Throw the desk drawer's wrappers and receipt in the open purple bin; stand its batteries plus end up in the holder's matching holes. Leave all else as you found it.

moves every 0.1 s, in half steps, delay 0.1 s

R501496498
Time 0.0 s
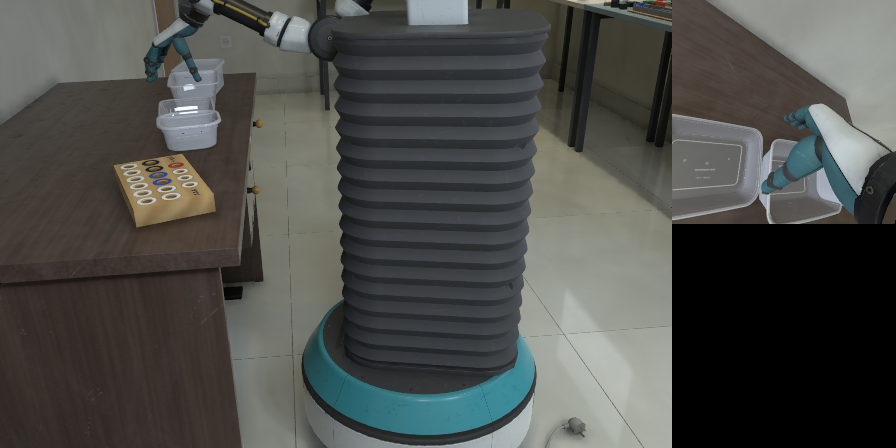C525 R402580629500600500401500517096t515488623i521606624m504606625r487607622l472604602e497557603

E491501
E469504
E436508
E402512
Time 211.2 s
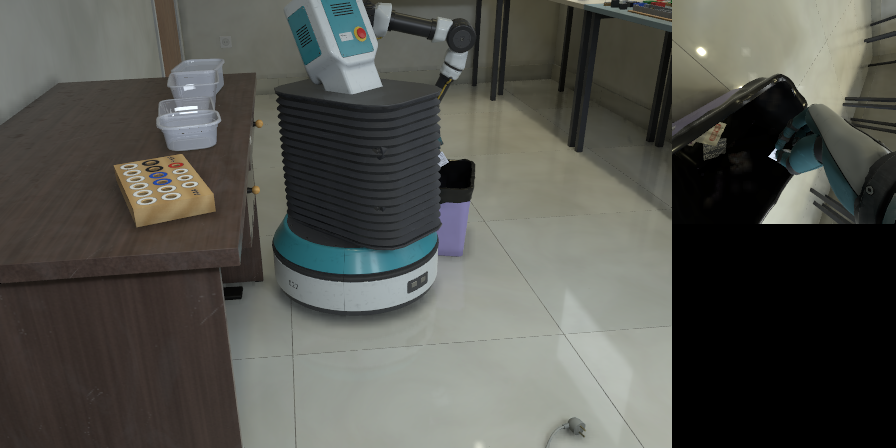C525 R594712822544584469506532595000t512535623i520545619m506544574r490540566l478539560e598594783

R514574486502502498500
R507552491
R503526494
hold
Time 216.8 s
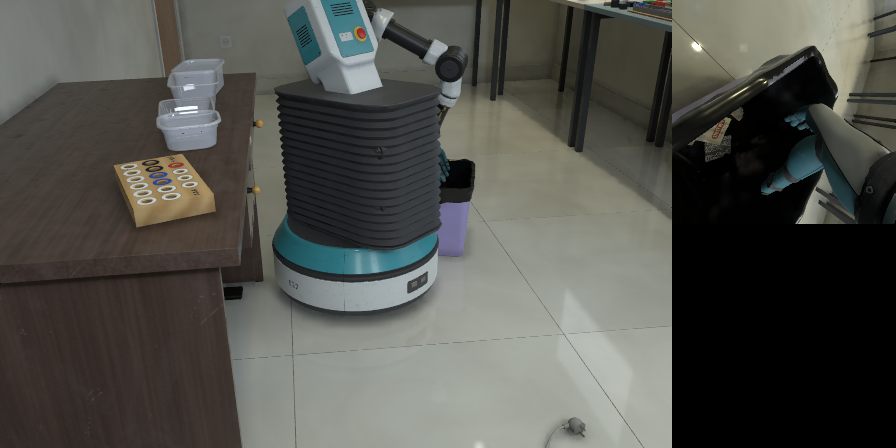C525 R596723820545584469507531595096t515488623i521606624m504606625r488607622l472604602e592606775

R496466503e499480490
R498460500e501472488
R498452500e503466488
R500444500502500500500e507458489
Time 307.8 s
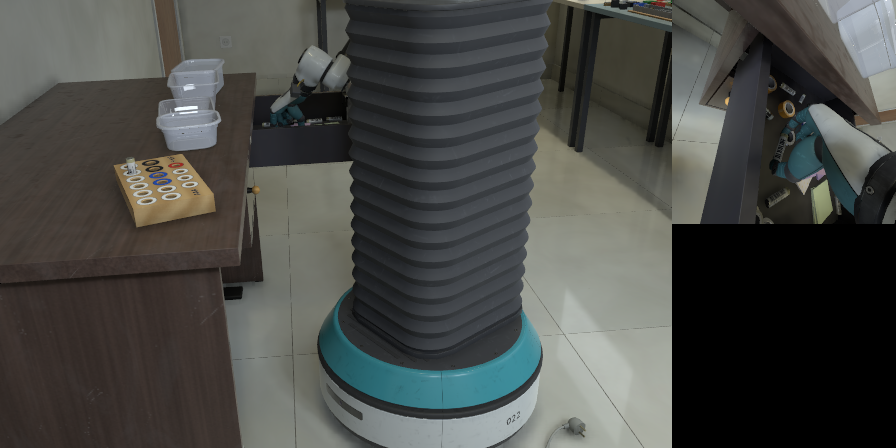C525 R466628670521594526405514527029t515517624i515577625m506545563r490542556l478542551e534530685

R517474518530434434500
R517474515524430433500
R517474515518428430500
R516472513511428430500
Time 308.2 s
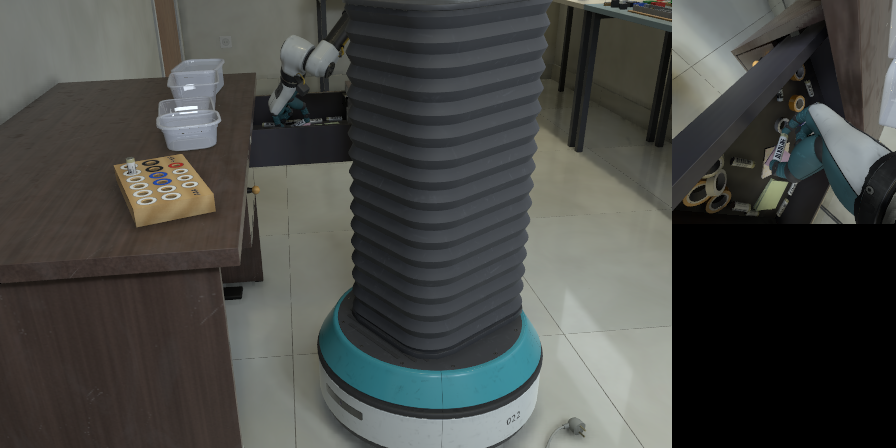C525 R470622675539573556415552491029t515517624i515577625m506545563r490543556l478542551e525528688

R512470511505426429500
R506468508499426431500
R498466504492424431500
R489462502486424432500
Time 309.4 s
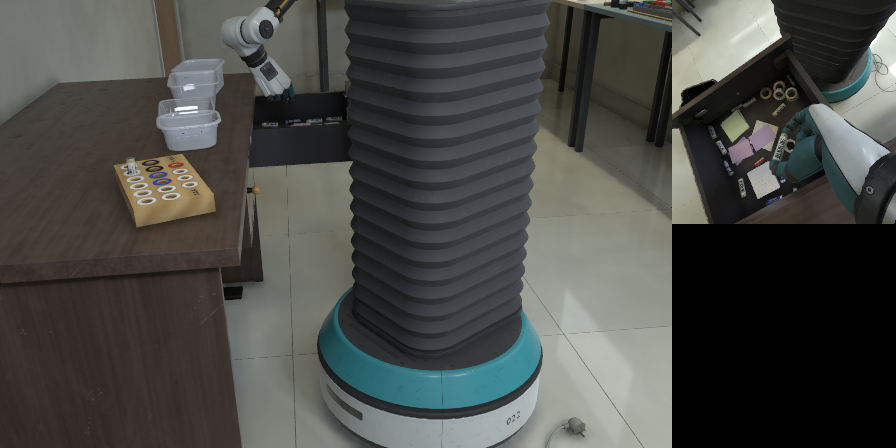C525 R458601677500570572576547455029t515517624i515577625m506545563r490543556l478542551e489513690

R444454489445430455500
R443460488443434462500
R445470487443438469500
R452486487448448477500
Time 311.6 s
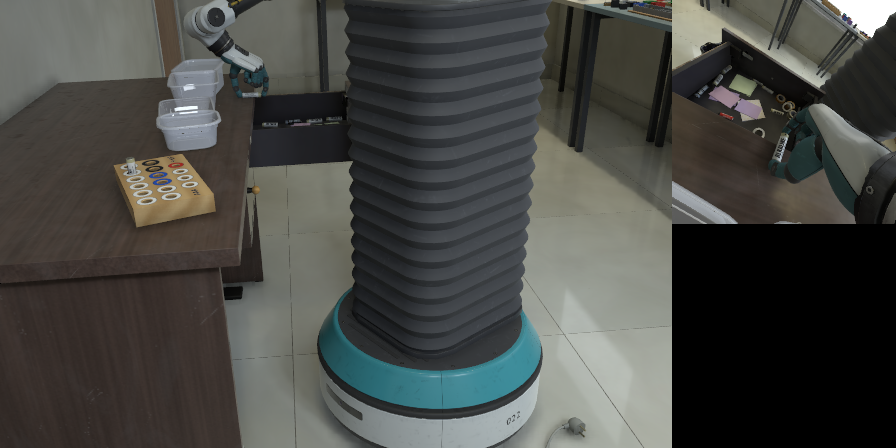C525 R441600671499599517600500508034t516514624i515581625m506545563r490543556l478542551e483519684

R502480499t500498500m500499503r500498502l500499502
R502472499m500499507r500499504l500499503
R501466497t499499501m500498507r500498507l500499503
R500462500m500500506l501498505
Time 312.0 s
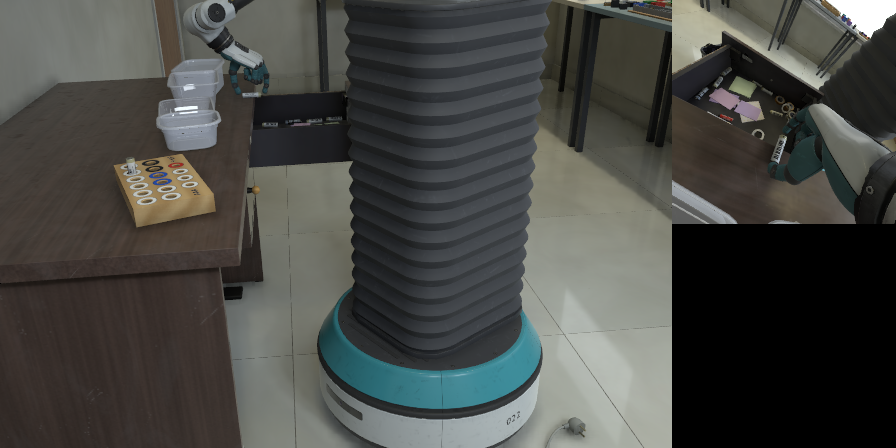C525 R441597671499599517600500508036t516512624i515582625m506543568r490542559l478541553e481512686

R507466507508496502500m500501505r500500504l501499503
R520474523522486504500m500501503r500500502l500500503
R525488534534474511500m500500502r500500502l500500502
R519506538538462520500
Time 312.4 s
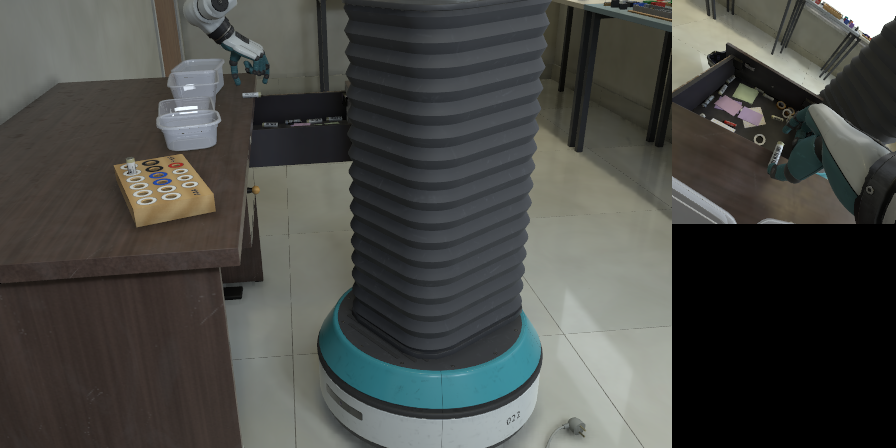C525 R443591676493596529599502517037t515511625i515582625m506544574r490541564l478540558e478502689

R506514534535456530500r500499502
R501514526531454535500l501500501
R496508519529454539500
R499502513525452541500
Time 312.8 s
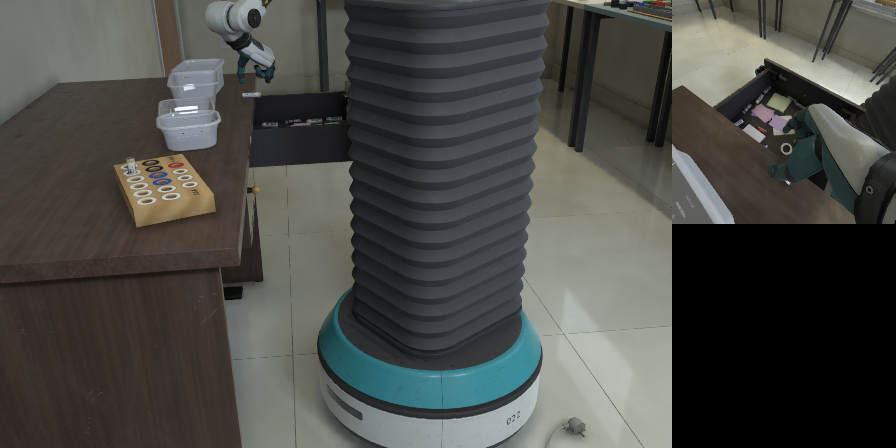C525 R443594682464583541587515547037t515511625i515582625m506543574r490540566l479540559e492514691

R500496507524450542500l500499501
R503492501521448541500
R505494494521446541500
R510494486520442537500
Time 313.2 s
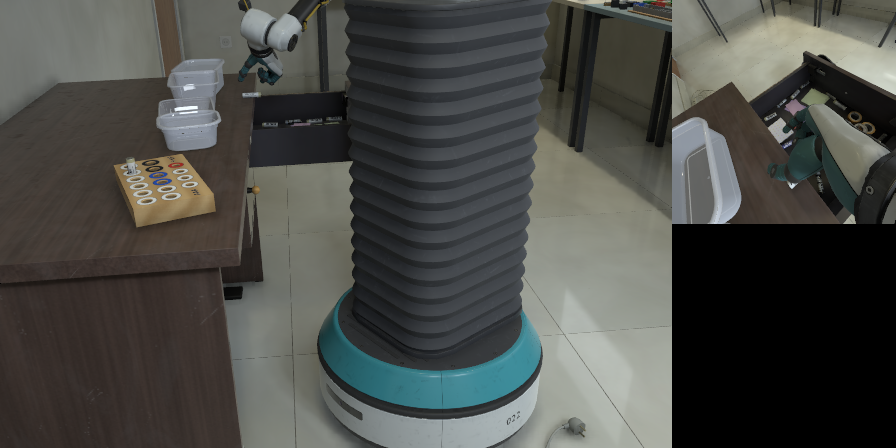C525 R441593683430563533560527575037t515511625i515582625m506543574r490540566l479539560e514524691

R513498479524436532500
R518504473528434524500
R525510469533434516500
R529514471533442506500
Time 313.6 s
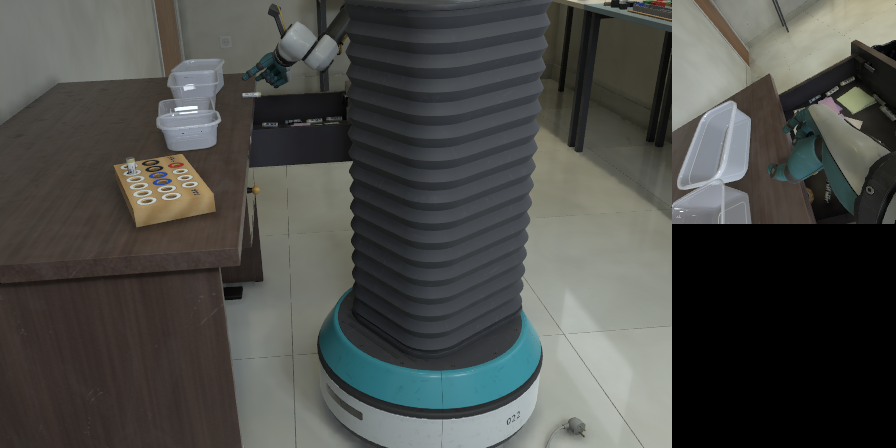C525 R444593677412546509520519596037t515511625i515582625m506543574r490540566l479539560e534527687

R528518474530452499500
R521516481525466498500
R515514487518476498500
R509508492511486498500
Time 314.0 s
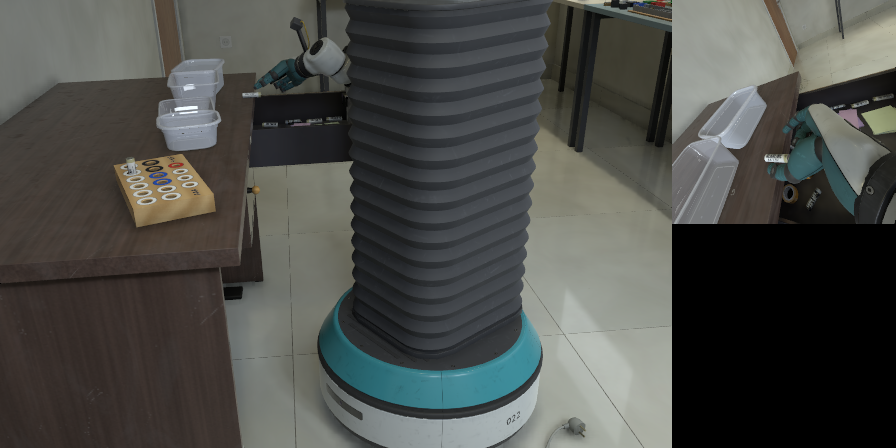C525 R448596673411546495496503600037t515511625i515582625m506543574r490540566l479539560e541527685

hold
R501498497
hold
hold
hold
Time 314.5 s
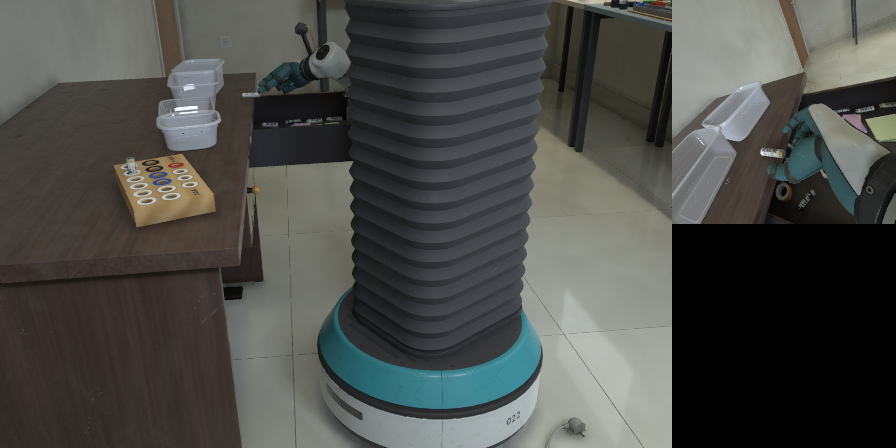C525 R449597673412547493492500600037t515511625i515582625m506543574r490540566l479539560e542527685

hold
R492504496t500509500i500490500
R486510493500498500500t500511500i500488500
R484516491t500511500i500488500
R490518492t500510500i500495500
R494516495t500504500i500495500
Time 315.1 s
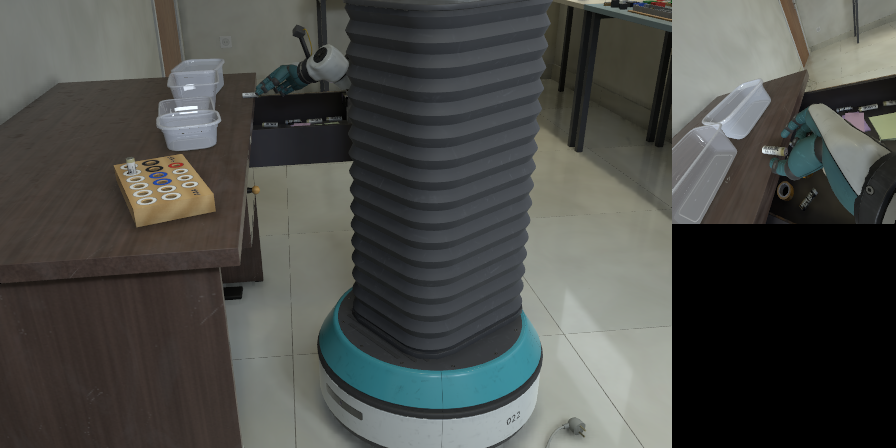C525 R447599672412547492491500600019t515522625i515570625m506543574r490540566l479539560e541530683

R498510497t500504500
R499504498t500504499i500494499r500500499l500500499
Rt500502500i500499500r499500500l500501500
R501498497
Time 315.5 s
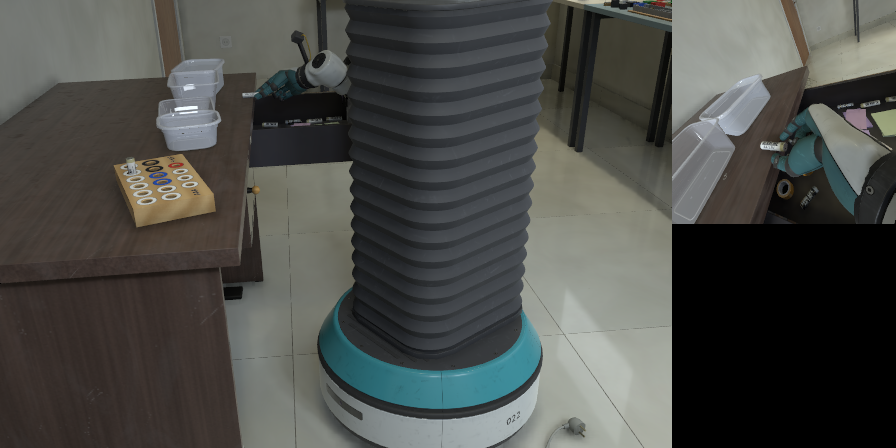C525 R446602672412547492491500600011t515528625i515565625m506543574r490540566l478539560e541532682

hold
hold
Rt500506500i500495500
Rl501499500
Rt500506500i500494500
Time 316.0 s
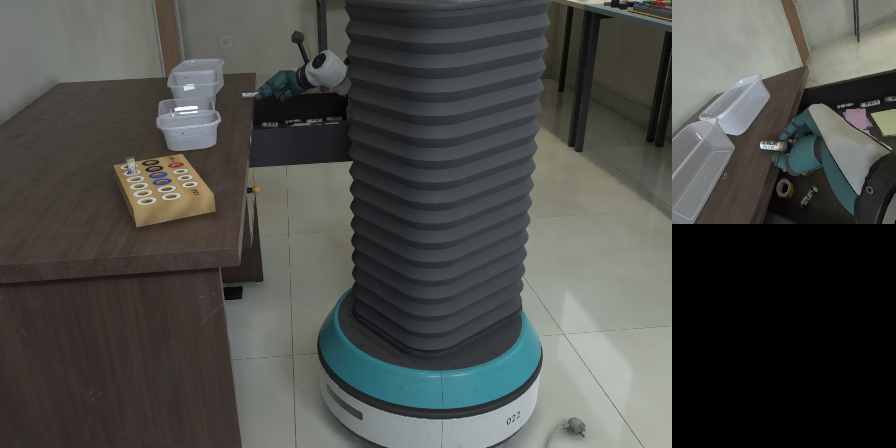C525 R446602672412547492491500600005t515533625i516562626m506543574r490540566l479539560e541532682

Rt500506500i501494500
Rt500504500i501494500
Rt500505498i501496498
Rt501509496i501492496m500500498r500501498l500501498
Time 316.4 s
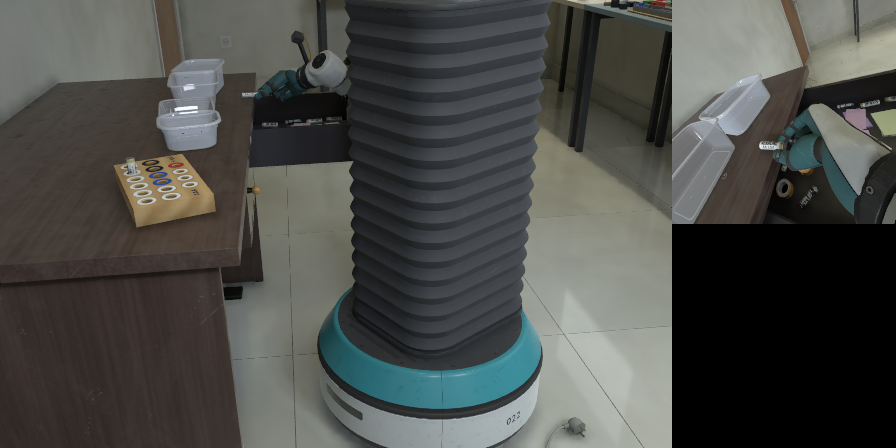C525 R446602672412547492491500600002t515534625i516560626m506543574r490540566l479539560e541532682

Rt501513495i501489495m500500497r501500497l501500497
Rt501512496m500500497l501500497
Rm500500497r500500497l501500497
Rm500500497r500500497
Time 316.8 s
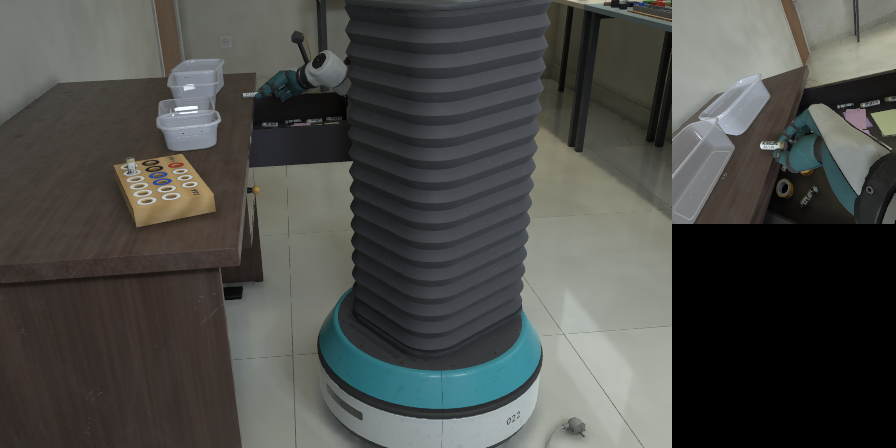C525 R446602672412547492491500600001t515535624i516559625m506544571r490540563l479539556e541532682

Rm500500497r500500497l500500498
Rm500500497r500500497l500500498
R499494498
R499478498m500500497r500501497l500501498
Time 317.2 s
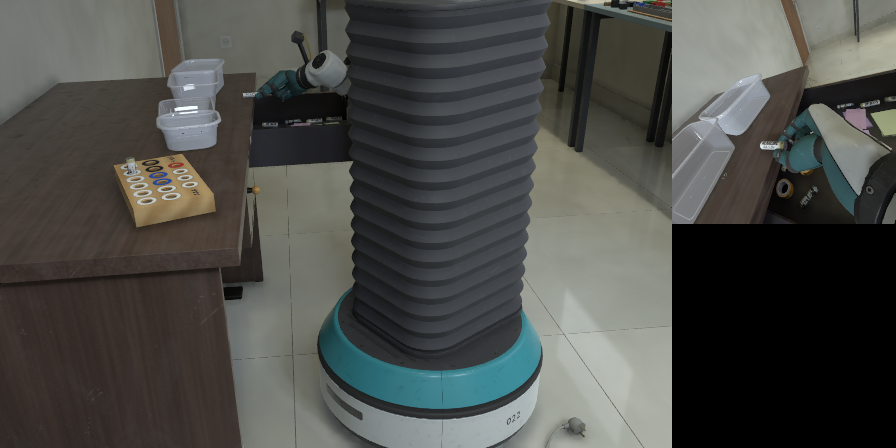C525 R446601672412547492491500600001t515535624i516559625m507544567r491540559l479539554e541531682

R499462496497502502500
R495458486476520511500m500500497l500501498
R489466473453540520500m500501498r499501499
R486474461436556527500
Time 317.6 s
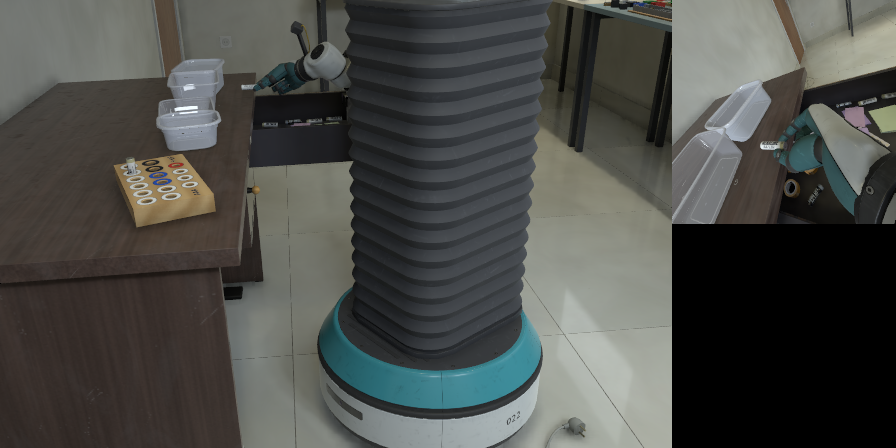C525 R445595670409541496503514599002t515535624i516559625m507544564r490541557l479541552e540531683

R486480454428562529500
R486482447425566532500m500500499r500501499l500501499
R488482443425566532500
R489480437428568529500
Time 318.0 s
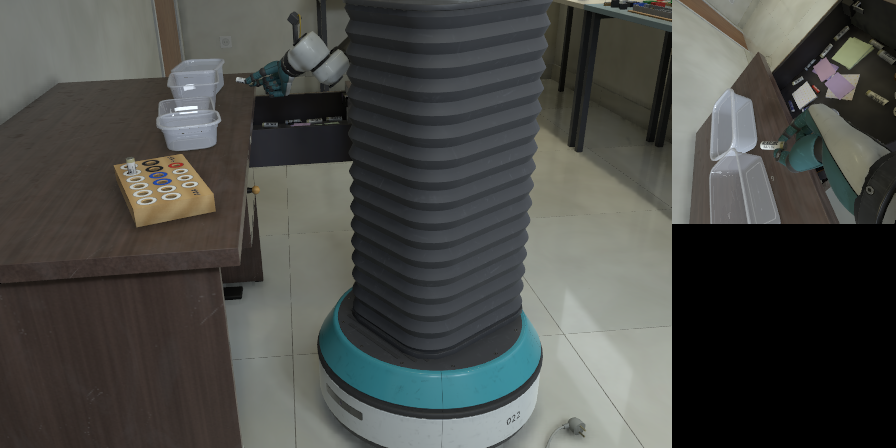C525 R443591662405525521532562572002t515535624i516559625m507545563r490542556l478542551e539541673

R489480430427568528500
R488478421429570524500
R489476416431570523500
R486472405433570519500
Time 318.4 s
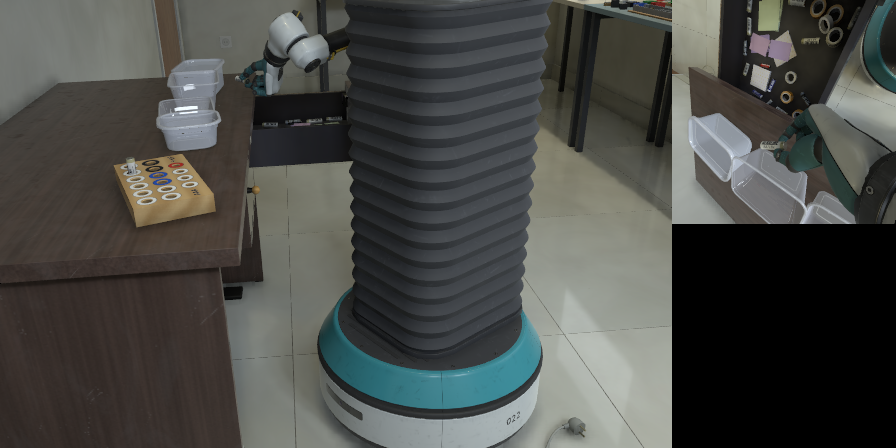C525 R441587647421529554539592508002t515535624i516559625m507545563r490542556l478542551e533551659

R485468399434568513500
R481462387435564508500
R478460382437556504500
R467458377441542499500
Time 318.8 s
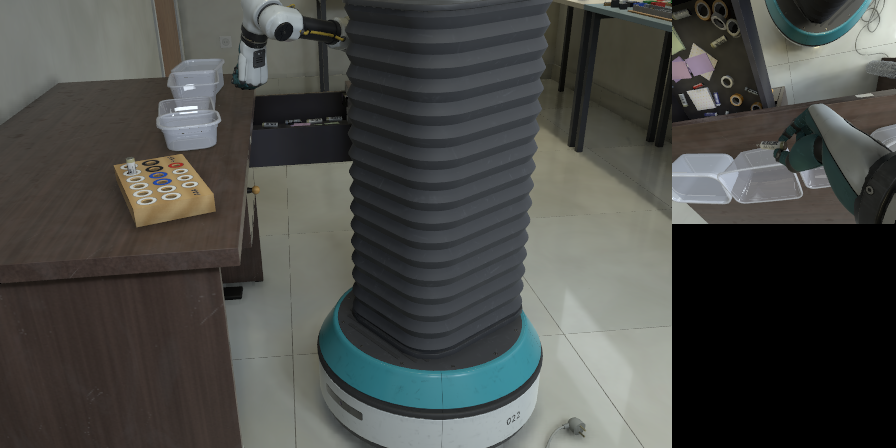C525 R438581625444552565527585455002t515535624i516559625m507545563r490542556l478542551e520559643

R458458374444530497500
R448460373451514495500
R445464373456502491500
R442466372459490489500
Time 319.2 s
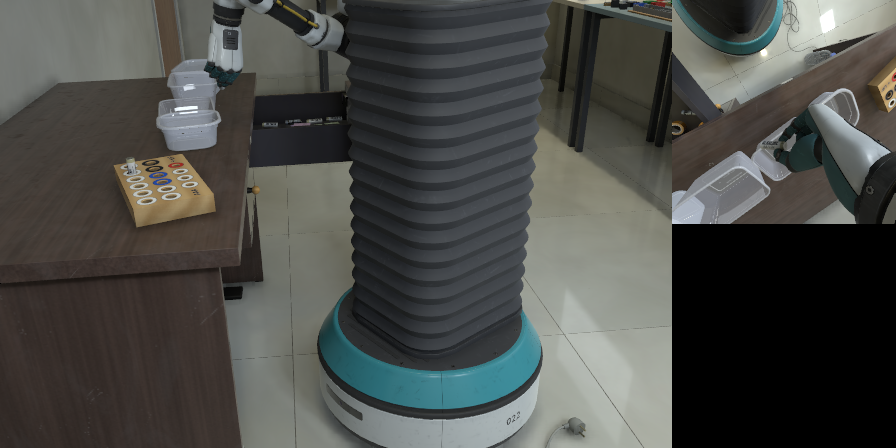C525 R428575600453573549525565428002t515535624i516559625m507545563r490542556l478542551e503560627

R445470373461482488500
R445476373462478487500
R448480371462474487500
R453484370462474487500
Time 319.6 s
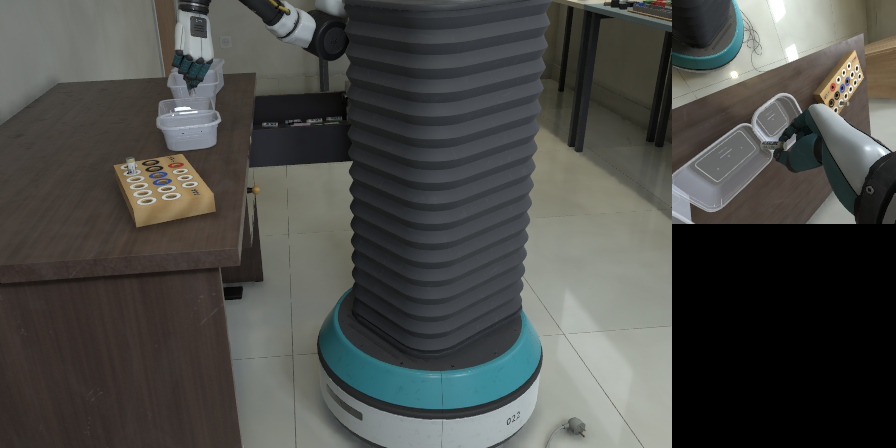C525 R417571574455587522542542419002t515535624i516559625m507545563r490542556l478542551e489555614

R456488368462474487500
R461494367463476489500
R464498365464478490500
R471502365467480494500
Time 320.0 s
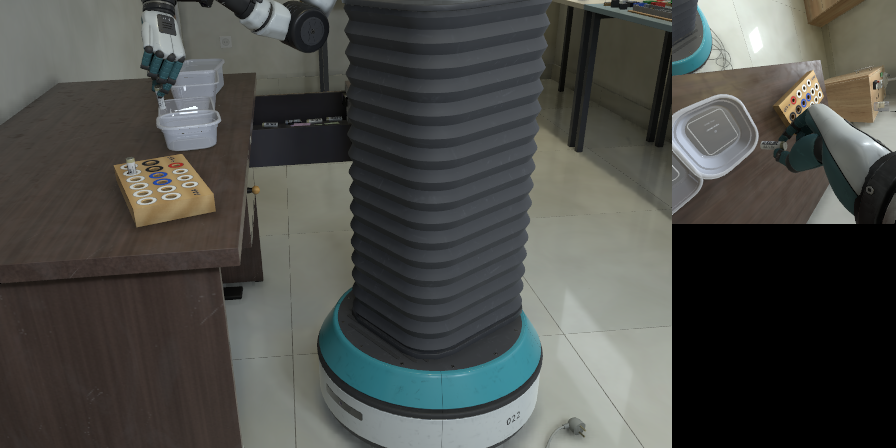C525 R410570547461592494556519420002t515535624i516559625m507545563r490542556l478542551e479548602

R475506367466482496500
R478512372468486500500
R481518387471490500500
R489532420479494502500t503511497r500501500
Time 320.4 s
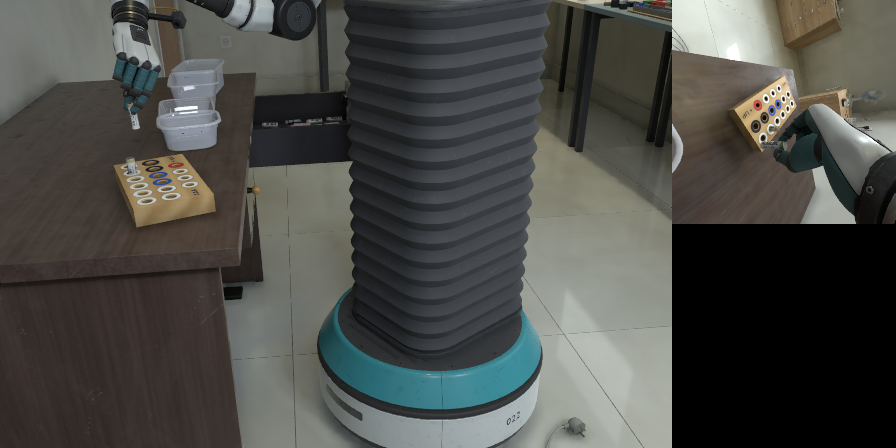C525 R406572525464590475563504423002t515535624i516559625m507545563r490542556l478542551e474540590

R494546456488496503500
R500550483
R501538494
R503522501
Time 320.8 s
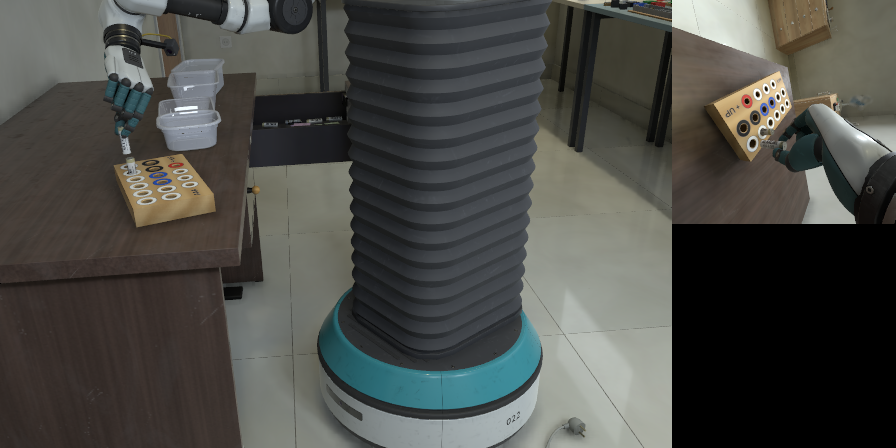C525 R405580518464588470565500424002t517535624i516559625m507545563r490543556l478542550e473538587

R503508501500500500500t500511496
hold
hold
hold
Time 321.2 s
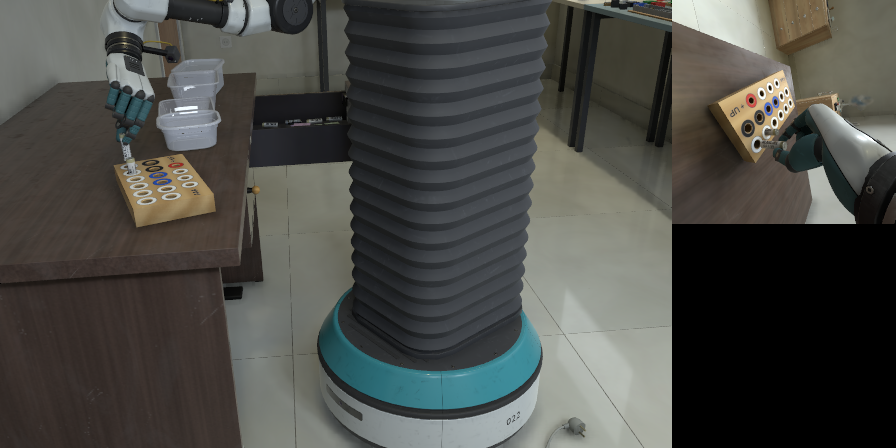C525 R405582518464588470565500424002t516535624i516559625m507545563r490543556l478542550e473538587

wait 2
R504496502
hold
R504496502
hold
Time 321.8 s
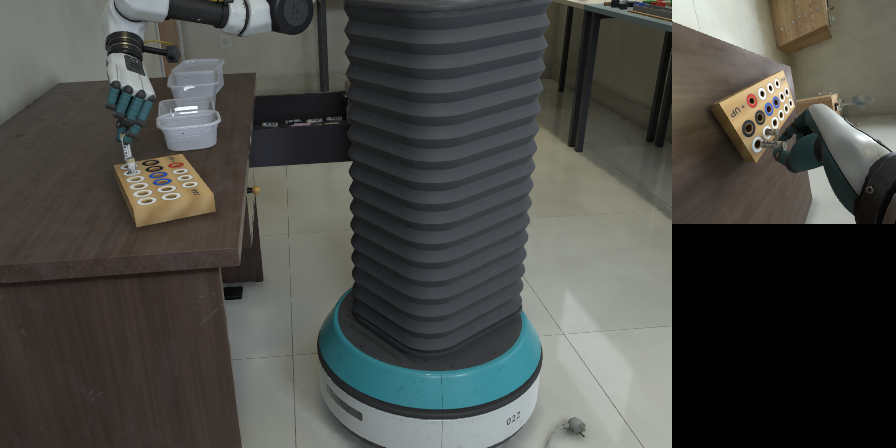C525 R405582519464588470565500424002t516535624i516559625m507545563r490543556l478542550e473538588

hold
R503504501
R503510501
R503510501
R502504499
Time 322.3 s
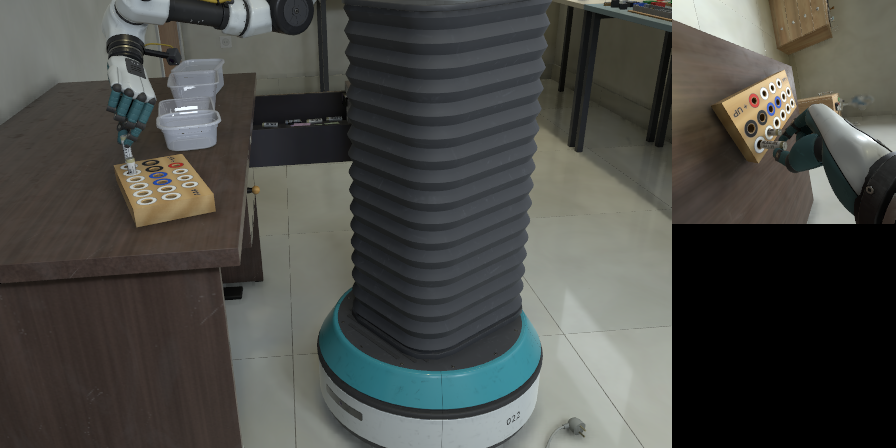C525 R405584519464588470565500424002t516535624i516559625m507545563r490543556l478542550e473539588

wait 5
R502496499
hold
R501498497
Rt499511497
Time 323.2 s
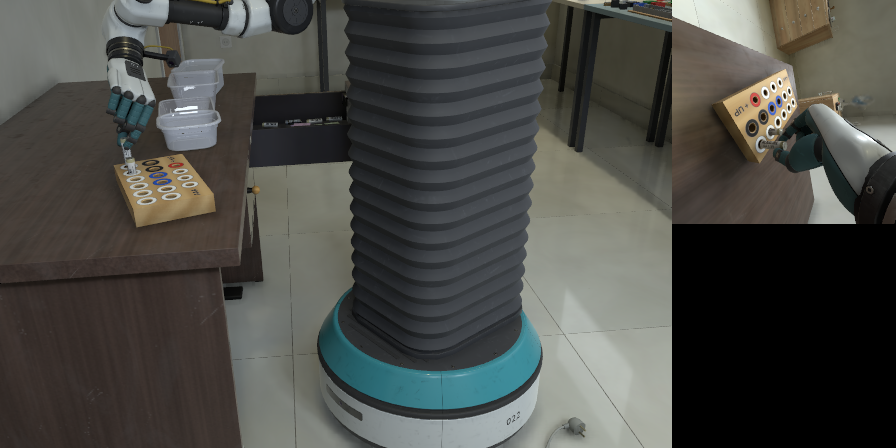C525 R405584519464588470565500424002t516535624i516559625m507545563r490543556l478542550e473538587

R502500499
R503502501
R503506501
R503506501
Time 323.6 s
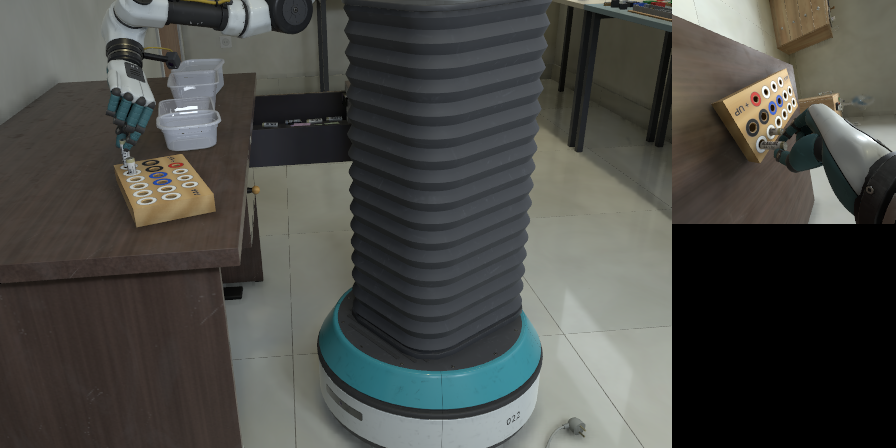C525 R405585518464588470565500424002t514535624i516559625m507545563r490543556l478542550e473538587

R503504501
Rt503511497
R503502501
hold
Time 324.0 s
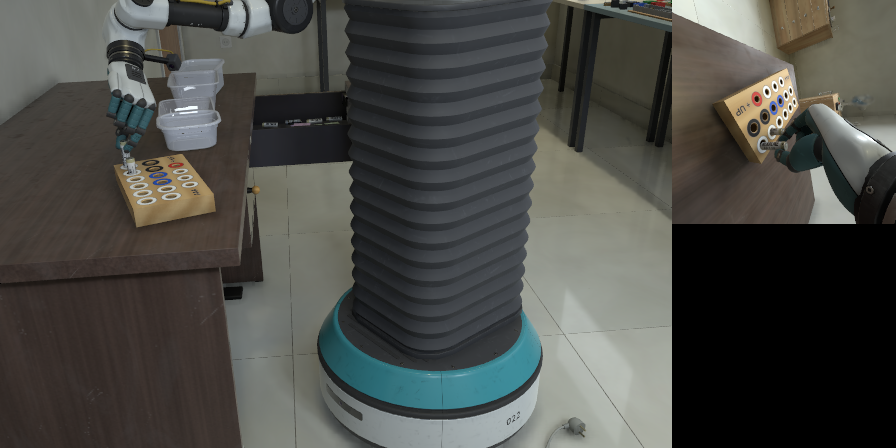C525 R405585518464588469565500424002t514535624i516559625m507545563r490543556l478542550e473538587

hold
R503496501
R503488501
R503486501
